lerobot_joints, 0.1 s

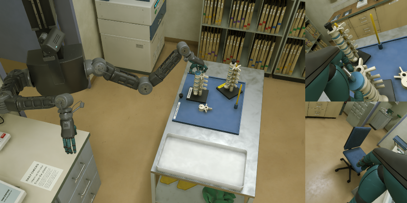R joints 110 7 -87 76 71 -90 76, 592 72 326, 3 2 -100, 99 -12 3, 96, tips 15 -12 123, 21 106 124, 4 106 125, -13 107 122. L joints 21 52 82 84 -6 -101 -6, 117 888 214, 13 -2 -99, -9 -100 0, 29, tips 16 -16 107, 16 -78 108, 6 -42 71, -10 -40 63. Torso joints 313. Base. Camera 1598 290 1604, -68 13 -72, 21 98 -2
{"right_j1.pos": 109.7, "right_j2.pos": 6.5, "right_j3.pos": -86.5, "right_j4.pos": 76.4, "right_j5.pos": 70.5, "right_j6.pos": -89.5, "right_j7.pos": 76.0, "right_grip.pos": 100, "right_thumb_x.pos": 15.0, "right_thumb_y.pos": -12.0, "right_thumb_z.pos": 123.1, "right_index_x.pos": 21.1, "right_index_y.pos": 105.7, "right_index_z.pos": 124.2, "right_middle_x.pos": 4.0, "right_middle_y.pos": 106.3, "right_middle_z.pos": 125.3, "right_ring_x.pos": -12.5, "right_ring_y.pos": 106.7, "right_ring_z.pos": 121.6, "left_j1.pos": 21.4, "left_j2.pos": 52.3, "left_j3.pos": 82.4, "left_j4.pos": 83.6, "left_j5.pos": -5.9, "left_j6.pos": -100.5, "left_j7.pos": -6.0, "left_grip.pos": 30, "left_thumb_x.pos": 15.8, "left_thumb_y.pos": -16.0, "left_thumb_z.pos": 106.9, "left_index_x.pos": 15.9, "left_index_y.pos": -77.8, "left_index_z.pos": 107.8, "left_middle_x.pos": 6.0, "left_middle_y.pos": -42.3, "left_middle_z.pos": 70.8, "left_ring_x.pos": -9.9, "left_ring_y.pos": -39.8, "left_ring_z.pos": 63.1, "t1.pos": 313.5, "forward.pos": 0.0, "left.pos": 0.0, "turn_left.pos": 0.0}

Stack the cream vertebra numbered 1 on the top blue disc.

{"right_j1.pos": 109.7, "right_j2.pos": 6.5, "right_j3.pos": -86.5, "right_j4.pos": 76.4, "right_j5.pos": 70.5, "right_j6.pos": -89.5, "right_j7.pos": 76.0, "right_grip.pos": 100, "right_thumb_x.pos": 14.9, "right_thumb_y.pos": -12.0, "right_thumb_z.pos": 123.1, "right_index_x.pos": 21.1, "right_index_y.pos": 105.6, "right_index_z.pos": 124.3, "right_middle_x.pos": 3.9, "right_middle_y.pos": 106.3, "right_middle_z.pos": 125.3, "right_ring_x.pos": -12.6, "right_ring_y.pos": 106.7, "right_ring_z.pos": 121.6, "left_j1.pos": 21.7, "left_j2.pos": 53.7, "left_j3.pos": 81.8, "left_j4.pos": 83.1, "left_j5.pos": -5.9, "left_j6.pos": -101.4, "left_j7.pos": -5.8, "left_grip.pos": 30, "left_thumb_x.pos": 15.8, "left_thumb_y.pos": -15.8, "left_thumb_z.pos": 106.6, "left_index_x.pos": 15.7, "left_index_y.pos": -77.7, "left_index_z.pos": 107.8, "left_middle_x.pos": 6.0, "left_middle_y.pos": -43.4, "left_middle_z.pos": 74.2, "left_ring_x.pos": -9.9, "left_ring_y.pos": -40.1, "left_ring_z.pos": 65.0, "t1.pos": 313.5, "forward.pos": 0.0, "left.pos": 0.0, "turn_left.pos": 0.0}
